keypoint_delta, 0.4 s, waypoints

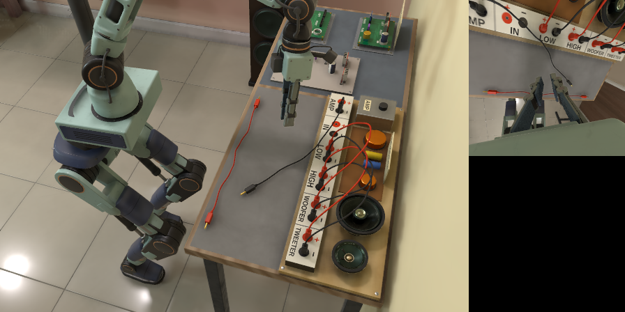R 95 807 792, -7 98 -21, 16 -19 -97, 21. Base. Camera 1801, -4 77 64, 100 5 0

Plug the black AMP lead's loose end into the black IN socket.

R490554431409468471429473476
